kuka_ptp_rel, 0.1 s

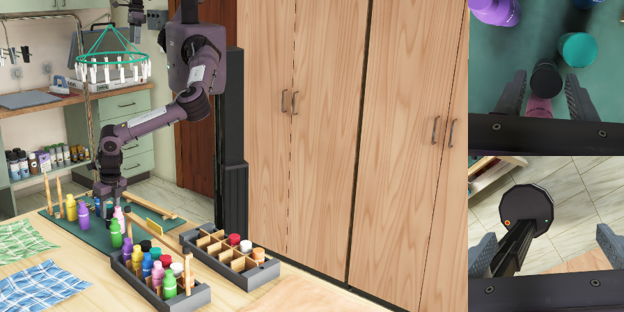R joints 46 142 13 140 -82 74 133, 223 -283 565, 12 6 -99, 2 -100 -6, 110. L joints 45 61 -68 82 -61 -10 -136, 471 349 71, 9 -15 -98, -85 -53 1, 43. Torso joints 924. Base. Camera 636 1920 827, -35 -87 -34, -93 37 0

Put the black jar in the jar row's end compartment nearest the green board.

L: PTP_REL {A1 -0.06, A2 -0.04, A3 -0.03, A4 -0.04, A5 0.09, A6 -0.02, A7 -0.03}
